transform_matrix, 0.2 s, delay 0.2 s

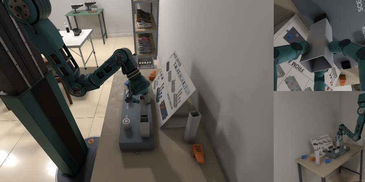R 447 48 188, 12 22 -97, -69 72 7, 35, tips 0 -27 152, 22 13 151, -22 13 151. Base. Camera 553 -496 689, -19 76 -62, 98 20 -6
matrix: -0.713 -0.690 0.124 0.447 -0.659 0.720 0.218 0.048 -0.239 0.073 -0.968 0.188; gripper: 0.035; thumb: 0.000 -0.027 0.152; index: 0.022 0.013 0.151; middle: -0.022 0.013 0.151
base: 0.000 0.000 0.000

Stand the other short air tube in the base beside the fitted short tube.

matrix: -0.724 -0.674 0.148 0.446 -0.650 0.738 0.184 0.049 -0.233 0.037 -0.972 0.181; gripper: 0.020; thumb: 0.000 -0.018 0.148; index: 0.014 0.006 0.147; middle: -0.013 0.003 0.146
